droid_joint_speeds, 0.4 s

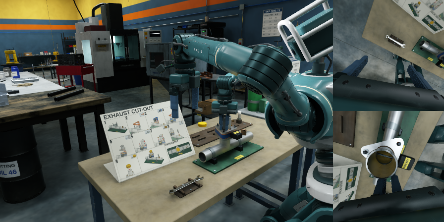R joints 107 12 -99 104 -75 81 -16, 367 23 159, -1 1 -100, -96 -26 1, 14. L joints -5 121 26 106 126 -98 27, 352 370 335, 0 0 -100, 0 -100 0, 110. Torso joints 377. Base. Camera -59 1002 554, 59 -76 -28, -80 -60 -4

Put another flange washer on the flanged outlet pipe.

[-0.04, -0.01, -0.03, 0.01, -0.05, -0.03, 0.01, 0.89, 0.00, 0.00, 0.00, 0.00, 0.00, 0.00, 0.00, 0.00, 0.000, 0.000, 0.000, 0.000]
